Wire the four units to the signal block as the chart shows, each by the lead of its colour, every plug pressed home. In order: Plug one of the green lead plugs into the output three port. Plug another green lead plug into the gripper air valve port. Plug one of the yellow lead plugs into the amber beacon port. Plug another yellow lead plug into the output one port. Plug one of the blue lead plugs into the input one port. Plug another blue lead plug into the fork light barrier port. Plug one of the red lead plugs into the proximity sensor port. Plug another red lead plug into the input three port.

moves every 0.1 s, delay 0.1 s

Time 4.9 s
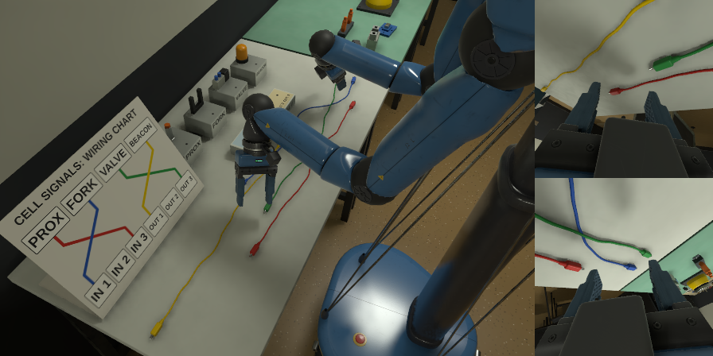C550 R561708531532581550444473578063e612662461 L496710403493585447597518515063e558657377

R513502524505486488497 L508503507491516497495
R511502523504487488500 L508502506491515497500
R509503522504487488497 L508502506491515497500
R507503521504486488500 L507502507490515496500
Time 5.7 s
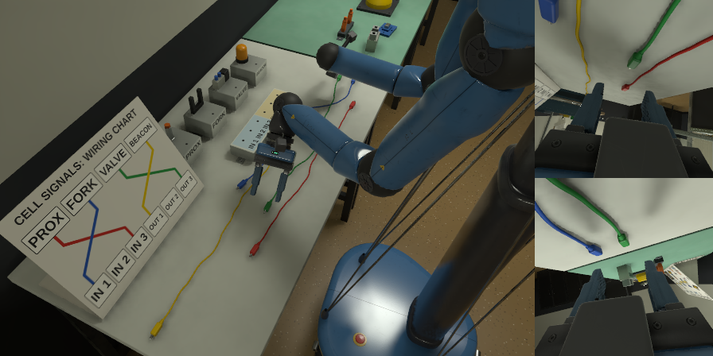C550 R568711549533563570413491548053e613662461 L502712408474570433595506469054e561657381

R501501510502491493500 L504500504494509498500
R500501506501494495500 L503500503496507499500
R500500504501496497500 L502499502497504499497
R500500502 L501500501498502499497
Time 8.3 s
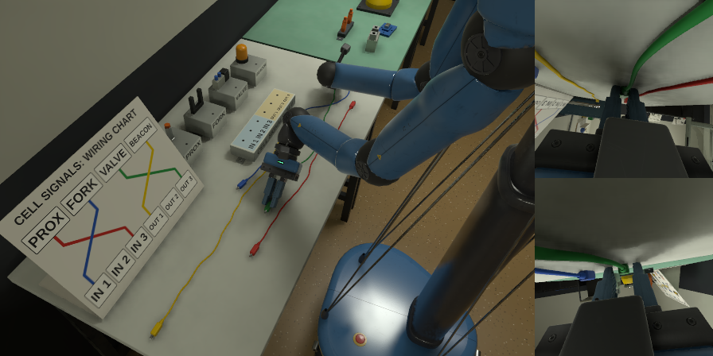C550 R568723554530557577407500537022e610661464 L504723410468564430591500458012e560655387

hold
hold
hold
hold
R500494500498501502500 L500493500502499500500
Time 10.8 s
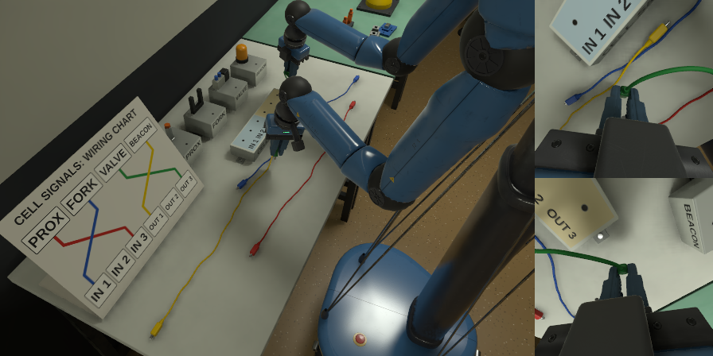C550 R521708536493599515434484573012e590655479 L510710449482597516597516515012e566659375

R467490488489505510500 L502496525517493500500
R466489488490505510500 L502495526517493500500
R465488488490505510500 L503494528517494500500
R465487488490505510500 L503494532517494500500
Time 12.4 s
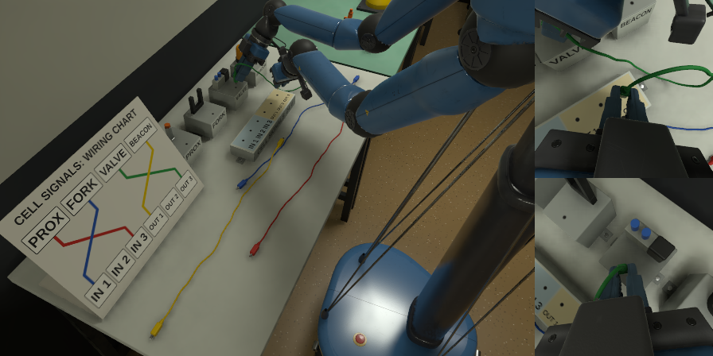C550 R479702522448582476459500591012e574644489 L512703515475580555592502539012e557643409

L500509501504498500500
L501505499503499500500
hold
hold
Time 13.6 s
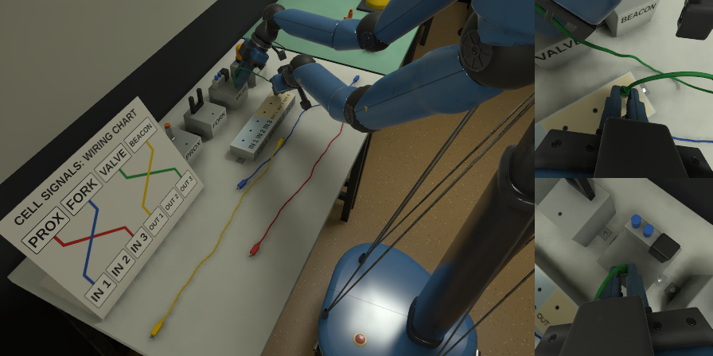C550 R479706522447582477459500591012e573643490 L512710516473576560591500541012e556641411

R500512500 L500512499
R500513500500500499500 L500514499
R500514500 L500515499
R500514500
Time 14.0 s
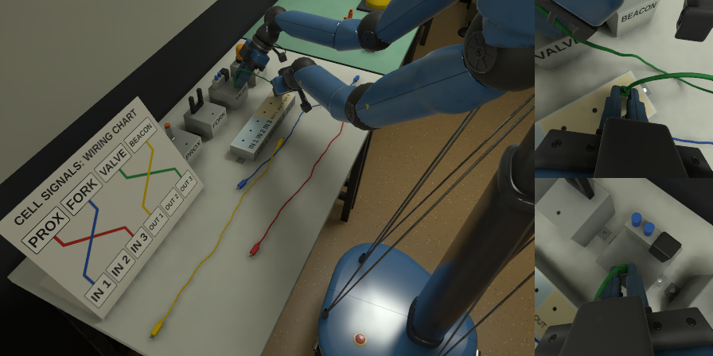C550 R479708522446581477459499591012e573643490 L512712516473575560591501541012e555640412

L500511499
hold
hold
R501505500 L500505499
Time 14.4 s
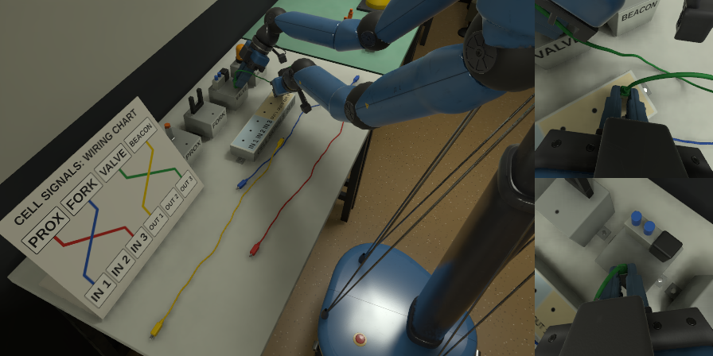C550 R479708522446581477459499591012e573643490 L512712516473575560591500541012e555640412

R501500500 L500501499
R501498500 L500499499
R501497500 L500498499
hold
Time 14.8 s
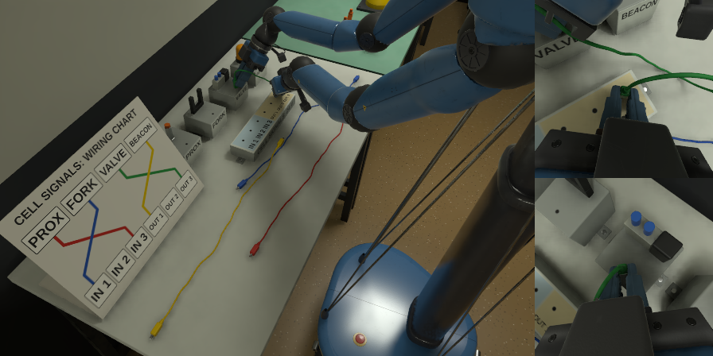C550 R479708522448582476459500591012e574644490 L512712516474576559591500541012e556641411

hold
R501499499 L501499499500500500500
hold
hold
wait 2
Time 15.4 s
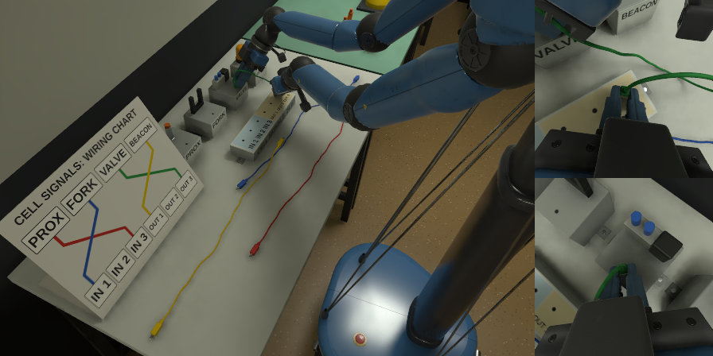C550 R479708522448582477459500591012e574644489 L512712516474576559591500541012e556641412

hold
hold
hold
R500499499500500500514 L500499499500500500514
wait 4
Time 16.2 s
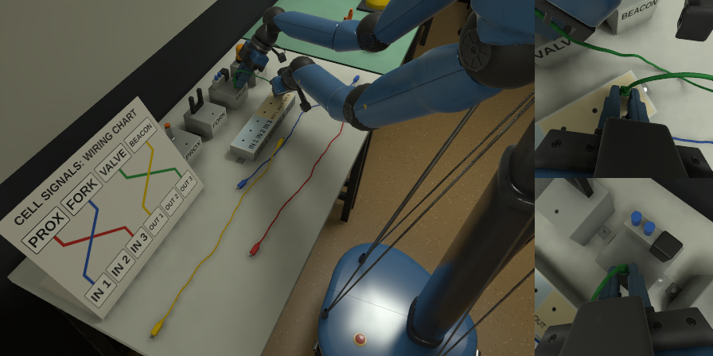C550 R479708522448582477459500591026e573644489 L512712516474576559591500541026e556641411

L501500500
R502498501 L501499499
R506492503 L503492495
R510484504 L505485490
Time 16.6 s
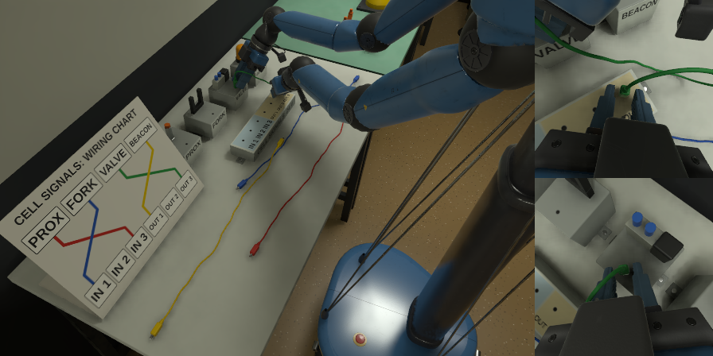C550 R479707522448582477459500591026e574644489 L512711516474576559591500541026e556641411

R514476505 L507479485
R515471505 L507473481
R514469504 L505466478498500500500
R512469501501499499500 L501465473496501500500
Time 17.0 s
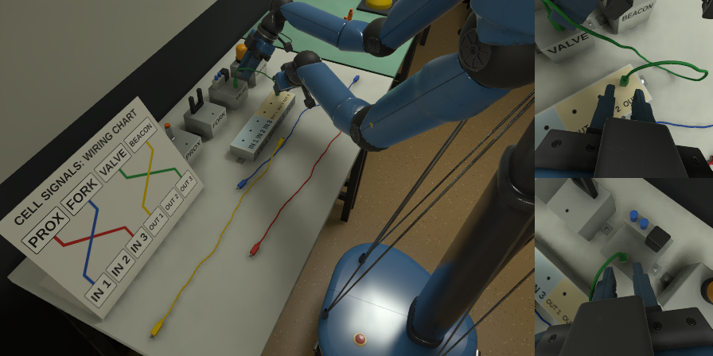C550 R485696524448582477460499591026e579648488 L515701509474577559591500541026e560650399

R514477491503498496500 L492479463492503500500
R516486481505497494500 L484496454489504500503
R516494474507495492500 L480505450487505500500
R516500472508495492503 L479508448486505500500
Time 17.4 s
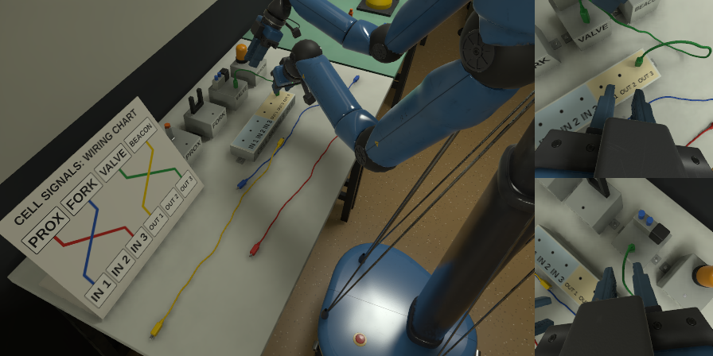C550 R491688521452585480457497590026e582650485 L512693495476582551593504537026e561653393

R516503471508495492500 L479508448485505501500
R516504472508495491500 L479508448485505501500
R515504473508495491500 L479508449485505500500
R515504473508495492500 L479508448484505500500
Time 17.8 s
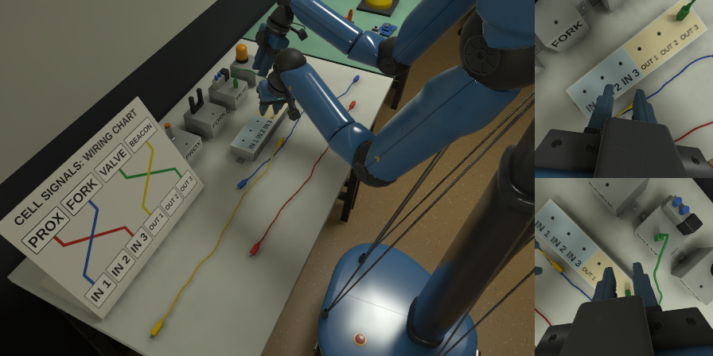C550 R498688508465593488450492586028e586654476 L503696472478591535595512528029e559656385

R515504473507495492500 L479508448484505500500
R514504475507495491500 L479508447484505500503
R513504477508495491500 L479507447484505501500
R512505478508495492503 L478507447483505501500
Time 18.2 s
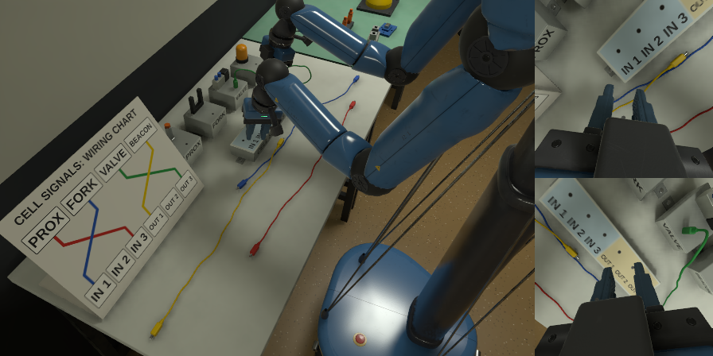C550 R505690497477597497442489581029e589656470 L494700449481597515597517517029e557656381

R511506479508495492500 L478507448483506500500
R510506481508496492504 L479507448483506500504
R509507483508496491500 L479506447483505501500
R507507484507495491500 L478506447483505501500
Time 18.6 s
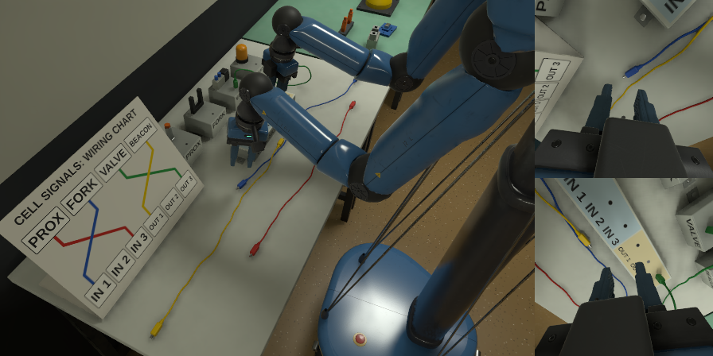C550 R510692488489599509435487575033e590657464 L485702427480598493598520504033e555657378

R506507485507495492500 L478506447483506500500
R506508487508495492500 L478505447483506500500
R505508488508495492500 L478505448483506501500
R504508489508495492503 L479505448483506501503
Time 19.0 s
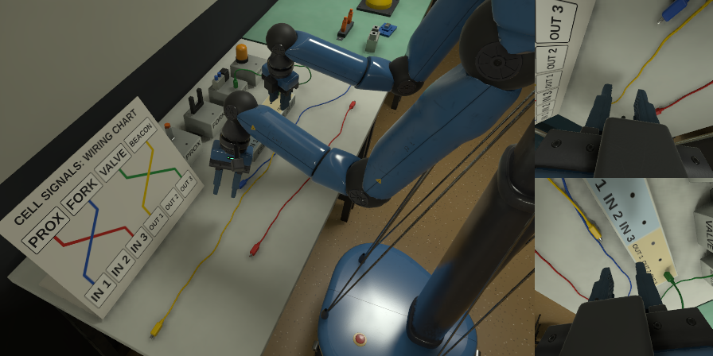C550 R513696481501598520428487568033e589657461 L476705404478593472598520491033e554657375

R504509490508495491500 L479505448484505500500
R503509491508496491500 L478505448484505501504
R502509492508496492500 L478504448484506501500
R502509492508495492500 L478504448484506500500
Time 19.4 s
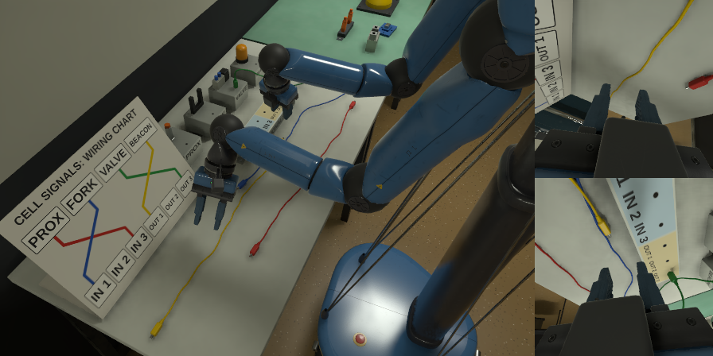C550 R514700476513593534421489561036e585656457 L465707378474583450596516477037e551657371

R501509493508495492500 L478504448484505501500
R500509494508495492500 L478504448484505501500
R500510495507495492500 L478504449485506500500
R499510495507495492503 L478503450486506500503
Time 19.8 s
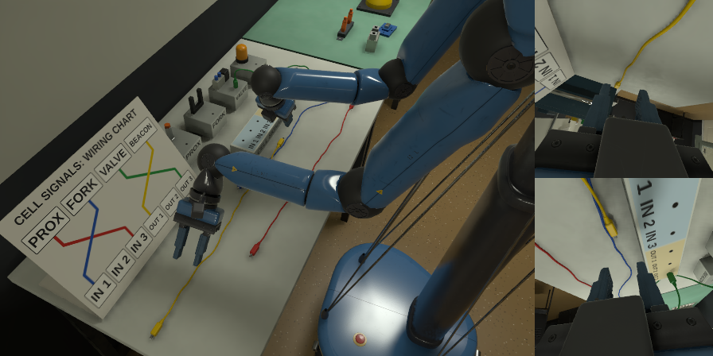C550 R515704474520587545416491554036e582655454 L457709359470571436594511468037e549657368

R499510495508496492500 L479503453486505501500
R499510496508496492504 L481503457487505501500
R499509497507495493500 L484503464490504500500
R498508497506496494500 L487502471492503500500
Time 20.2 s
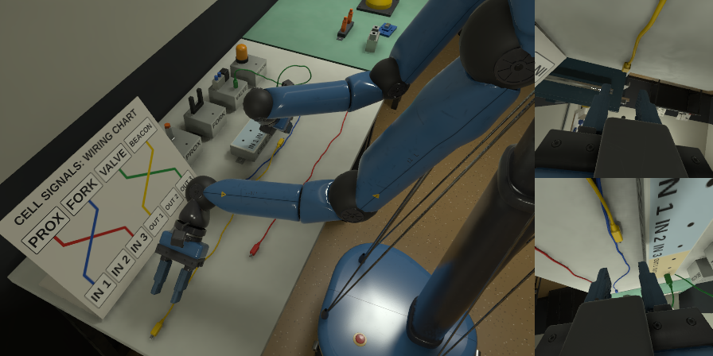C550 R514709472528578556412496548040e576652451 L448710338465557426591504460040e544655365

R499506497505497495500 L491501479494502501500
R499504498503498497500 L494500486496502501500
R500502500501499499500 L497500493
hold
